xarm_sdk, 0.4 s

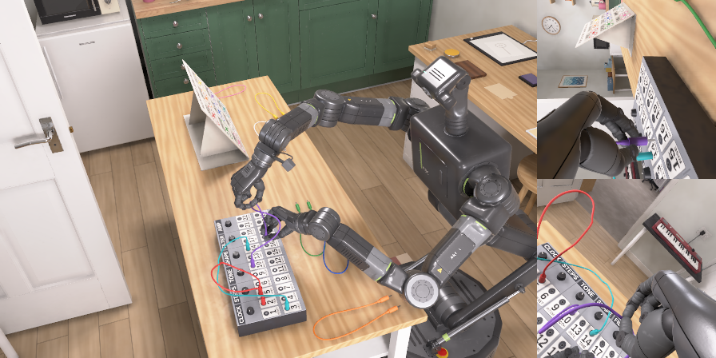R 697 -2 234, -1 1 -100, 98 18 0, 0, tips 18 40 107, 19 51 108, 7 45 63, -10 43 56, -22 41 51. L 654 -10 103, 75 -16 -65, 6 98 -17, 4, tips 15 -36 124, 24 -56 126, 6 -52 125, -10 -43 56, -22 -42 51. Base. Camera 915 1067 1213, -20 -75 -63, -95 30 -6
right.set_servo_cartesian([697.2, -1.7, 233.5, -179.8, -0.4, 100.6])
right.set_gripper_position(0)
right.move_thumb(17.5, 39.6, 107.3)
right.move_index(19.1, 51.5, 108.4)
right.move_middle(6.6, 44.7, 62.7)
right.move_ring(-10.3, 42.8, 55.9)
right.move_little(-21.8, 41.4, 50.9)
left.set_servo_cartesian([653.9, -9.7, 102.8, -165.3, 48.0, -172.5])
left.set_gripper_position(31)
left.move_thumb(14.7, -35.8, 123.6)
left.move_index(23.9, -56.3, 126.1)
left.move_middle(5.8, -52.4, 124.6)
left.move_ring(-10.5, -42.8, 55.6)
left.move_little(-22.2, -42.1, 50.9)
base.move(0.0, 0.0, 0.0)

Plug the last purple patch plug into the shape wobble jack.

right.set_servo_cartesian([697.9, -2.7, 224.6, -179.8, -0.4, 100.6])
right.set_gripper_position(5)
right.move_thumb(20.4, 61.3, 91.6)
right.move_index(24.2, 32.6, 92.9)
right.move_middle(6.6, 44.6, 63.4)
right.move_ring(-10.5, 43.1, 55.7)
right.move_little(-21.4, 41.4, 50.8)
left.set_servo_cartesian([655.5, -10.6, 99.7, -167.8, 45.1, -174.4])
left.set_gripper_position(0)
left.move_thumb(16.4, -45.7, 120.8)
left.move_index(22.2, -49.4, 123.5)
left.move_middle(5.7, -48.8, 122.7)
left.move_ring(-10.7, -42.8, 55.5)
left.move_little(-21.8, -42.1, 50.9)
